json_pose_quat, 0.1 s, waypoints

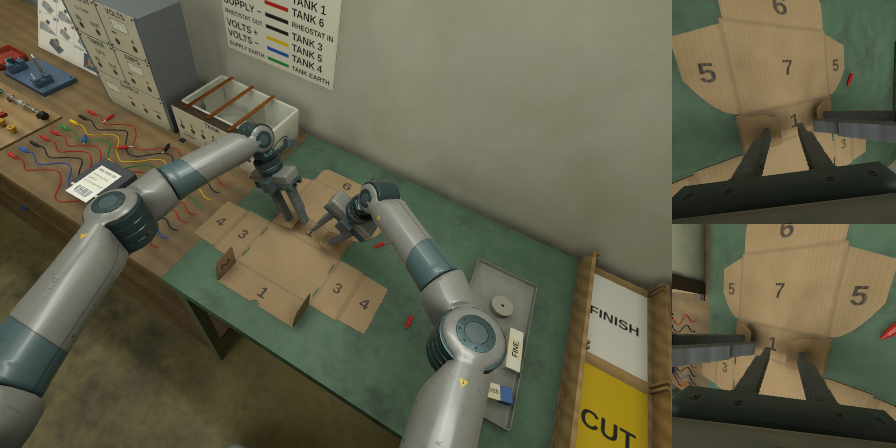R 778 38 902, 7 45 -89, -14 -88 -45, 50. L 794 134 902, -6 -45 -89, -13 -88 45, 50. Base. Camera 244 -118 1687, 59 14 -80, 36 -93 10
{"right": {"position": [0.778, 0.038, 0.902], "rotation": [0.233, -0.969, 0.077, -0.017], "gripper": 0.050}, "left": {"position": [0.794, 0.134, 0.902], "rotation": [0.232, 0.970, -0.072, -0.014], "gripper": 0.050}, "base": [0.000, 0.000, 0.000]}

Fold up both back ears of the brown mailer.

{"right": {"position": [0.778, 0.042, 0.889], "rotation": [0.239, -0.968, 0.077, -0.019], "gripper": 0.044}, "left": {"position": [0.793, 0.131, 0.889], "rotation": [0.238, 0.968, -0.072, -0.014], "gripper": 0.044}, "base": [0.000, -0.001, 0.001]}
